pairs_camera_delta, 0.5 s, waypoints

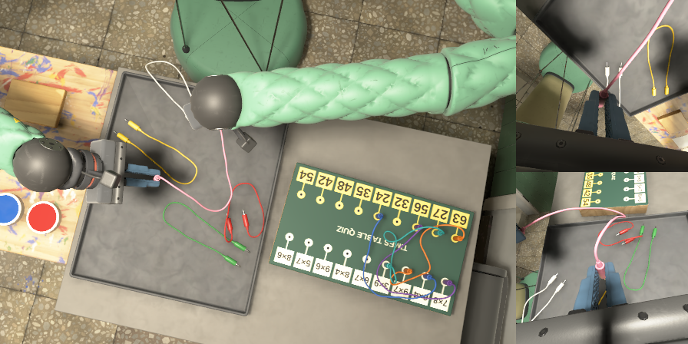R -205 12 925, 69 11 72, -4 99 -11, 11. L -86 -128 957, -12 -9 99, -90 43 -7, 10. Base. Camera 1137, 0 -13 -99

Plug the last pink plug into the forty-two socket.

R: position x=+157 y=+73 z=-11 rotation rx=-0.8 ry=+4.6 rz=-4.1 grip=-10 | L: position x=+87 y=+50 z=-17 rotation rx=-23.8 ry=+8.9 rz=+25.7 grip=-10 | base forward=+0 left=+0 turn_left=+0.0
